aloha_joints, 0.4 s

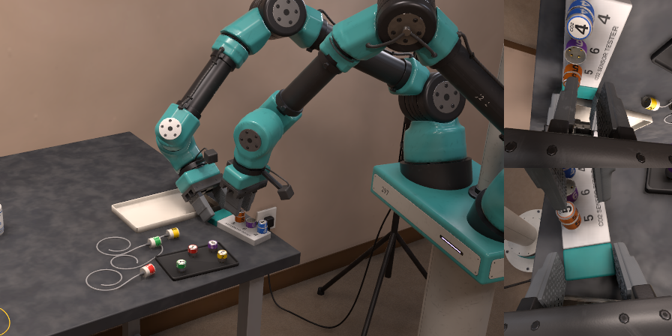R joints 0 56 82 28 65 52, 626 -120 24, -31 70 -65, 91 41 0, 54. L joints -28 50 105 -23 25 -18, 604 -55 66, 10 -22 -97, 91 41 0, 24. Camera 1223 1405 875, -37 -83 -41, -92 38 5
[-0.485, 0.876, 1.830, -0.396, 0.434, -0.318, 0.26, -0.003, 0.981, 1.430, 0.497, 1.133, 0.909, 0.58]

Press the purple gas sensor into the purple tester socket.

[-0.392, 0.959, 1.594, -0.443, 0.729, -0.385, 0.28, -0.003, 0.981, 1.430, 0.497, 1.132, 0.909, 0.47]
